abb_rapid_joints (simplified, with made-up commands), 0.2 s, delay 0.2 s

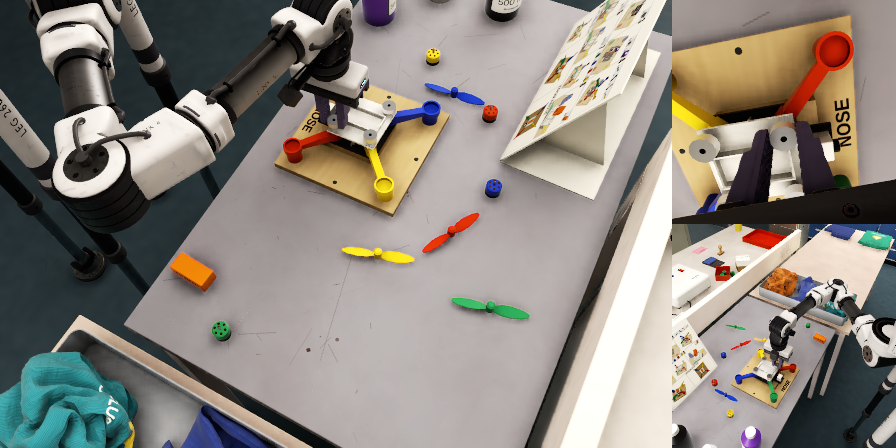R joints 49 93 -87 129 94 -91 168, 599 102 89, 0 0 -100, -100 -4 0, 21. Torso joints 539. Base. Camera 965 -440 896, -29 40 -87, 87 48 -7
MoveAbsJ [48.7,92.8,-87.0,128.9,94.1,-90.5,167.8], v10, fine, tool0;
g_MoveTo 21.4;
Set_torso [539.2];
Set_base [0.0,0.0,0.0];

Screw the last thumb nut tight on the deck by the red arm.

MoveAbsJ [48.7,92.7,-87.1,128.9,94.0,-90.5,168.4], v10, fine, tool0;
g_MoveTo 36.4;
Set_base [0.1,0.0,0.0];
